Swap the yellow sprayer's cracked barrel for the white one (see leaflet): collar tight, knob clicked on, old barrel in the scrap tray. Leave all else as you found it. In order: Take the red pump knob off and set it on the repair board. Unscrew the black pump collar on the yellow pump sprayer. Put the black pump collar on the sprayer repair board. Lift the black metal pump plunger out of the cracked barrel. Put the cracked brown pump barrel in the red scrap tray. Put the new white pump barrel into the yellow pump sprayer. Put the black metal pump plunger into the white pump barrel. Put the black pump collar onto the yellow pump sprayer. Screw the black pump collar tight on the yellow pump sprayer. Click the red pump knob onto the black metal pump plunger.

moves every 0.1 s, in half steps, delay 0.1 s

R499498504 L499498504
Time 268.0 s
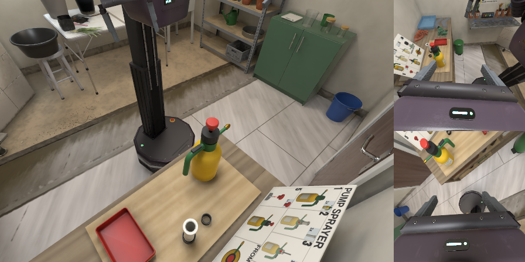C549 R461566398526595481404523481110e371514434 L551553449433551446442509581110e575539559

B502497497
B507488491
B513476482
R496504488 L494502487 B518465474
B522456467
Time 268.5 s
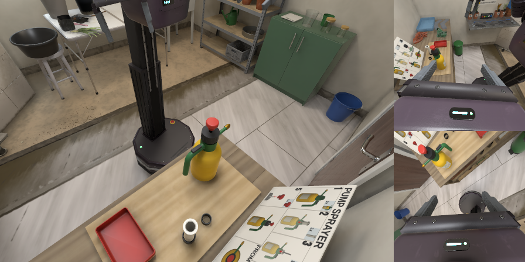C549 R456565393525595479404522485110e369513430 L548552440431551448445510583110e576539549

B525450462
B527446459
B527446460
B525450462
B522456466
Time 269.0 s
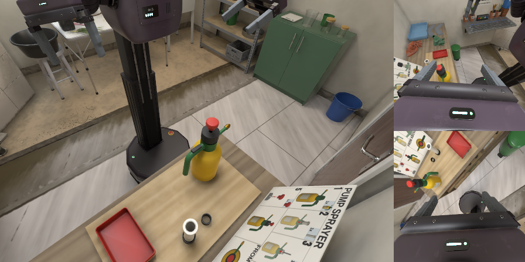C549 R430567359522595477403523499110e351513413 L528553392424552460458509590110e573539501

B519463472
B514473479
B508485488
hold
hold
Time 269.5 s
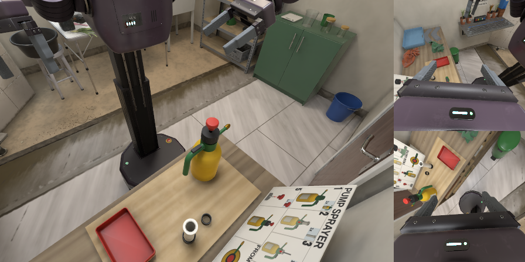C549 R414567345520595475403523508110e338514403 L514553370421552466466509593110e568539471

hold
hold
hold
hold
hold
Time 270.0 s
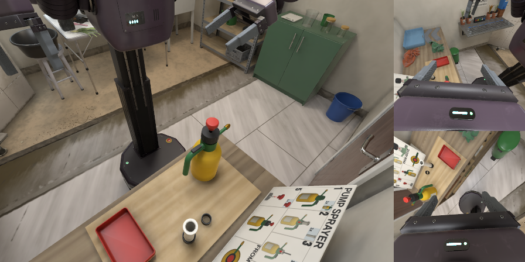C549 R416566346520595475403522507110e338513403 L516553371421551466465509593110e568539470

hold
hold
hold
R511502493502496494500e505492493 L504516501499498502500
R523508478504492489500e504496482 L508538494501494504500
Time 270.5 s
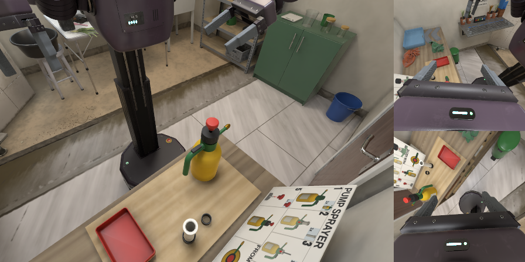C549 R416566346521595475403523507110e338513403 L515553371421551465465510593110e568539470

R539514473502486484500 L514566490501490504500
R555518475499480478500 L517586487500486506470
R565518483496476475500 L519596490499484508500
R570520493492474476460 L522600491499484508500
R574522501487472476500 L524600492499484508500
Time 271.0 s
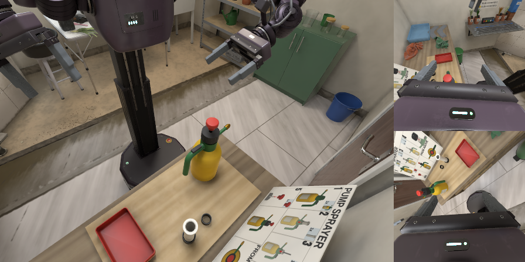C549 R430571339542589481409541490110e337518395 L520575368423547457454507589110e569549475

R577522504485472478500 L523602489499484508500
R578522506485474478500 L524604487499482508500
R580524509482474479500 L524602487499482508500
R583524512479474482500 L523598489499484508500
R585524517478474484500 L519588490499486508500
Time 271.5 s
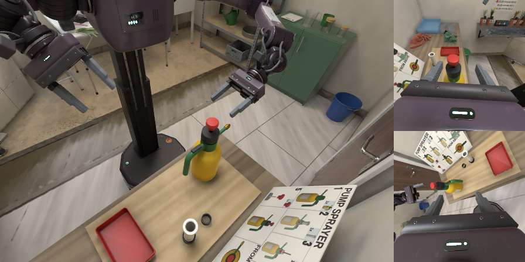C549 R454579340565574483427554458070e339528381 L527606363427539444439502580080e567565479

R584526519477474486500 L515566493500488506500
R586526522475474487500 L510542497501492503500
R585526524474474489500 L504520501
R585526524471474492500 L499504502
R583528523470476496500
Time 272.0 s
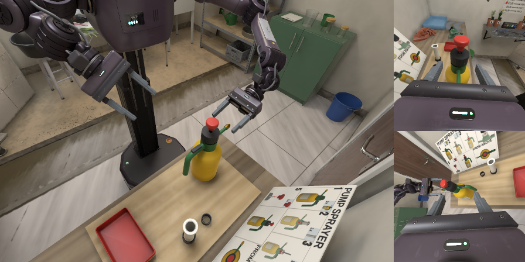C549 R478587345576563485447548430070e350547359 L530617362430538440435500576080e566569479

R582526525471478498500
R580526526470478500500
R578526525470478502500e588570461
R574526524469480504500
R570524523469482504500
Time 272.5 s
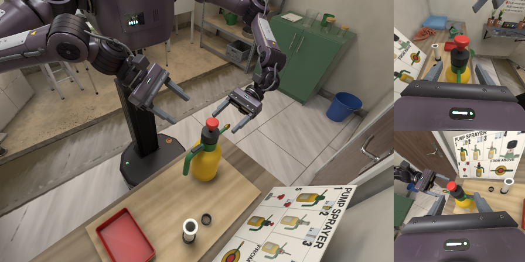C549 R501595351579559484464524410070e374570346 L530617362430538440435500576080e566569479

R565522521469484504500
R555520517471486505500
R538514513479490505500
R523508508486494504500
R509502505493496502500
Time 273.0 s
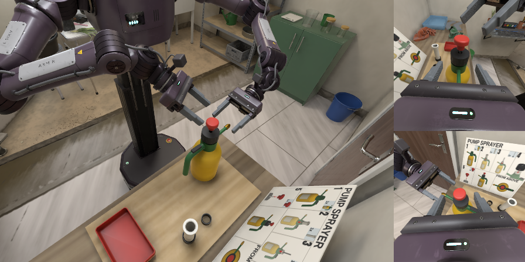C549 R515600355578559480474501403070e390578344 L530617362430538440435500576080e566569479

R501500503
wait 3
R499498502
hold
L495496502
hold
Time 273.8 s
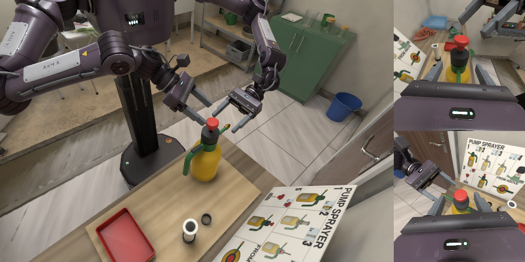C549 R515600355578559480475500403070e391578343 L530617362430538440435500576080e566569479

hold
hold
R507510498500500500490 L489502494499500502494
R515520495 L480506484
R522528493 L472510477
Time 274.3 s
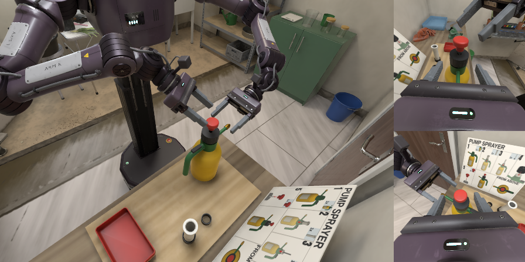C549 R517603354578559480475500403070e392579344 L527618360429537440435500576080e565570478

R526532492 L467510473
R522528493 L465510473
R517522495 L466508475
R507510498499500497500 L473508480
L479504486
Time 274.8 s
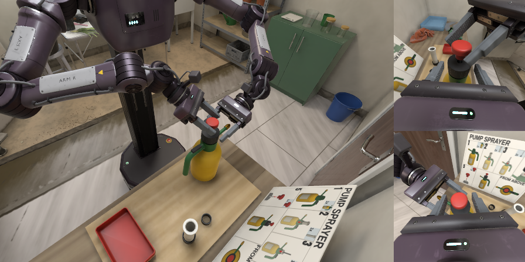C549 R523609352578559480475500403060e395582345 L520620353429537440435500576074e564573472

L487502493
L494500498
hold
hold
hold
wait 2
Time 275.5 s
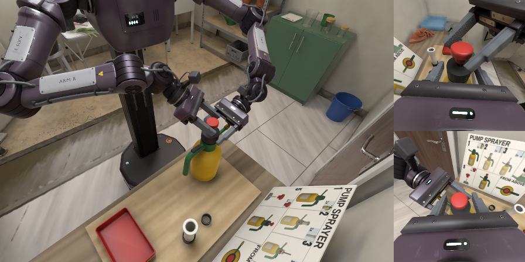C549 R523609352579558480475500403060e394582345 L518621352430537439435500576074e563574469

R497496503
hold
R497498501
hold
hold
R497498501500500500466 L497498501500500500470
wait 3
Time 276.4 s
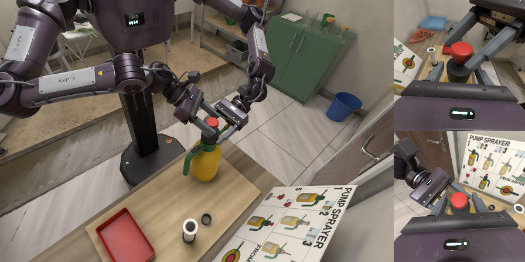C549 R523609352579558480475500403049e394582345 L518621352429537439435500576074e563574469

hold
hold
hold
hold
R499490502
R499474502
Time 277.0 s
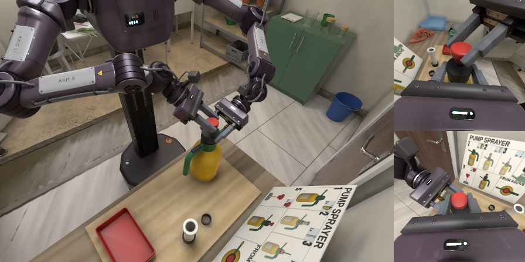C549 R523609352579558480475500403038e394582345 L518621352429537439435500576057e563574469

R497452503
R497430503
R499420502
R499422502
R497432501
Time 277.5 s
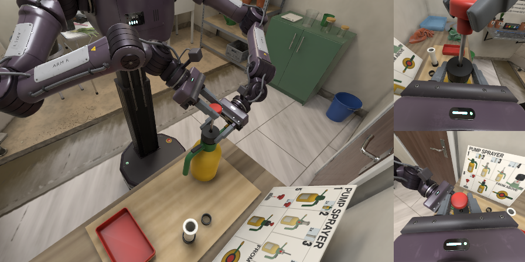C549 R523591352579558480475500403038e401576341 L518621352429537439435500576057e563574469

R499446502
R499458502
R499460502
R495472502
R497488503
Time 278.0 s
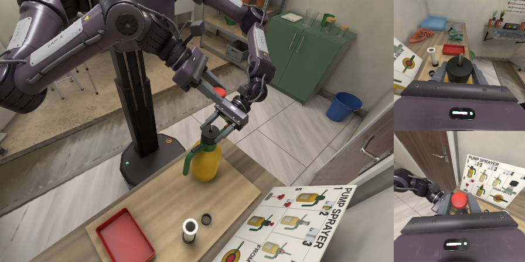C549 R523580352579558480475500403038e406570339 L518621352429537439435500576057e563574469

hold
hold
hold
R489508490500502500500 L497498503501500498515
R477518475500506500500
R462530457500508500500
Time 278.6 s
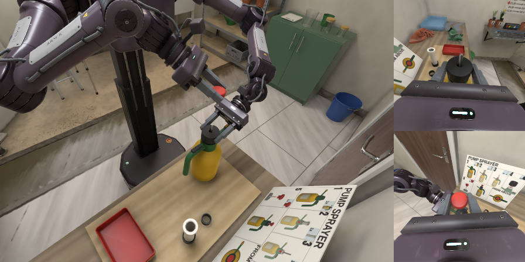C549 R521581351578559479474500403038e403571339 L518621352430537440435500576057e563574469

R452542443500510500500
R445550434500514500500
R442552431500514500500 L501500503
R442554429498514499500 L511500510497500501500
R446556430498516499500 L521498520496498505500
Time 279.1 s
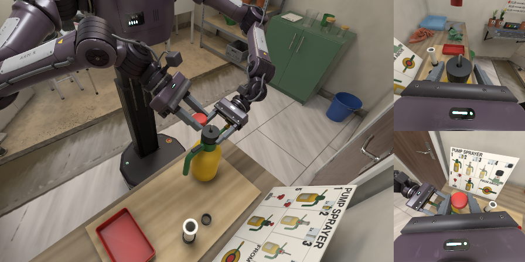C549 R508594333575559470463500407038e381572344 L518621352430537440435500576072e563574470

R449562435500516500500 L529496531496498505500
R454568439500516500500 L534498535494498506462
R458576445500516500500 L531508532493498508500
R460584450500516500500 L525520526493496508500
R469588455499516497500 L511528512494496506500
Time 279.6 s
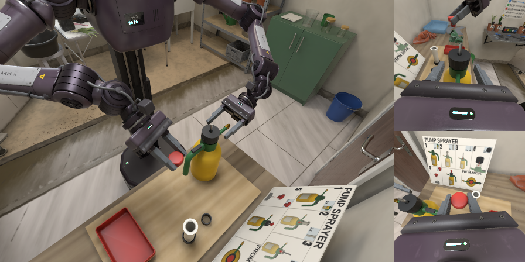C549 R495613315570559459450500414038e369573350 L526622360429530436433500574072e563575479

R475592462499516497500 L499534502496498505500
R480596472500514500500 L494530498497500503500
R486600478500514500500 L496522499
R491602484500514500500 L497514501
R492600487500514500500
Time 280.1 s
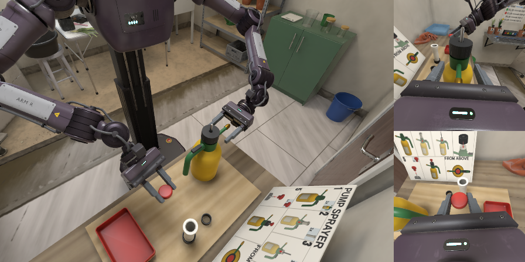C549 R490638306564559451439500421038e369580353 L526630360429525434432500574068e562578477

R494594487498514499500
R495588490498512499500
R498578495500508500500
R500566500
R499554502
